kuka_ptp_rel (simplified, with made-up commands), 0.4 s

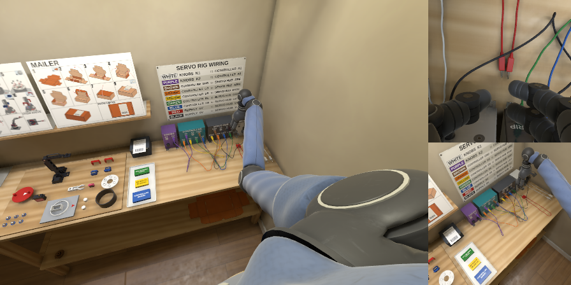R joints 34 16 38 67 -36 -105 -79, 804 -704 114, 1 0 -100, 28 96 1, 19, tips 0 -22 177, 15 20 178, -15 20 178. Torso joints 926. Base. Head -34 45. Camera 125 -53 944, 59 -39 -71, -55 -83 0

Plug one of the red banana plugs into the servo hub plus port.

PTP_REL {A1 -2.05, A2 0.25, A3 -1.64, A4 1.47, A5 3.95, A6 3.07, A7 6.16}
GRIP(18.6)
